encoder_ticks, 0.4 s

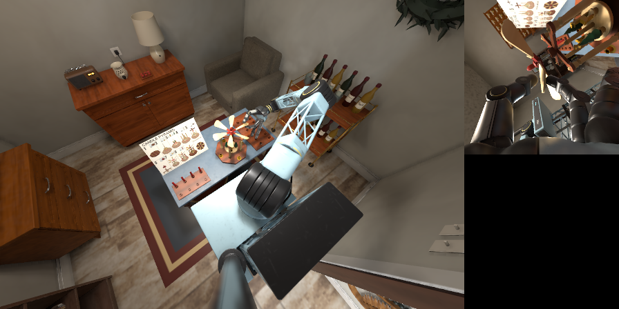R joints 72 85 34 70 13 92 75, 547 -341 285, 5 98 -21, -59 -14 -80, 15, tips 0 -20 176, 30 121 160, 0 18 178, -30 125 157. Torso joints 757. Camera -6 166 1151, 40 -28 -87, -57 -82 0
2866,3010,2437,2849,2194,3094,2905,15,0,-20,176,30,121,160,0,18,178,-30,125,157,757

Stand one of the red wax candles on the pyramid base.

2866,2944,2420,2896,2153,3095,2971,36,0,-31,176,30,125,157,0,28,178,-30,124,157,757
